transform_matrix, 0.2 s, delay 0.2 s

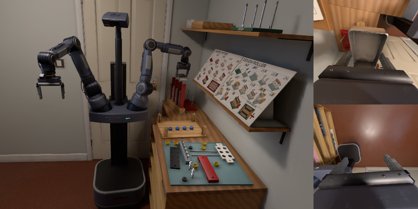R 362 -399 351, 0 0 -100, 0 -100 0, 110. L -79 554 385, -28 1 -96, -4 -100 0, 84. Base. Camera 1543 -50 772, -90 22 -37, 21 98 7
right matrix: 1.000 -0.001 -0.001 0.362 -0.001 -1.000 0.001 -0.399 -0.001 -0.001 -1.000 0.351; gripper: 0.110
left matrix: 0.958 -0.036 -0.283 -0.079 -0.034 -0.999 0.014 0.554 -0.283 -0.004 -0.959 0.385; gripper: 0.084
base: 0.000 0.000 0.000

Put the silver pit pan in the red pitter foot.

right matrix: 1.000 -0.001 -0.002 0.362 -0.001 -1.000 0.000 -0.399 -0.002 0.000 -1.000 0.351
left matrix: 0.958 -0.036 -0.285 -0.079 -0.034 -0.999 0.014 0.554 -0.285 -0.004 -0.958 0.385; gripper: 0.078
base: -0.009 0.002 -0.003
